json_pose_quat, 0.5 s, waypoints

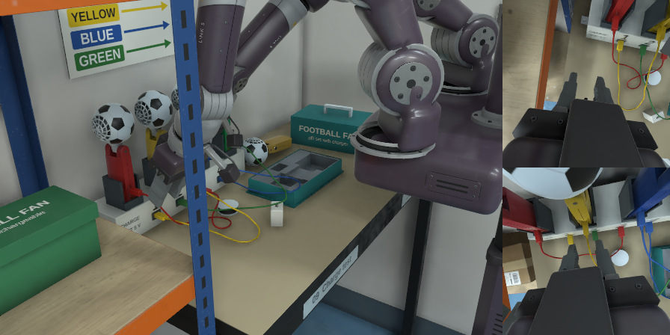R 494 214 159, 52 3 -85, 2 -100 -2, 32. L 404 369 162, 51 0 -86, 0 -100 0, 32. Base. Camera -181 898 553, 54 -73 -41, -81 -59 -2
{"right": {"position": [0.494, 0.214, 0.159], "rotation": [0.015, -0.963, -0.008, -0.271], "gripper": 0.032}, "left": {"position": [0.404, 0.369, 0.162], "rotation": [0.000, 0.964, 0.002, 0.266], "gripper": 0.032}, "base": [0.000, 0.000, 0.000]}

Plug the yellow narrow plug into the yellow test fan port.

{"right": {"position": [0.427, 0.204, 0.203], "rotation": [0.014, -0.962, -0.005, -0.271]}}
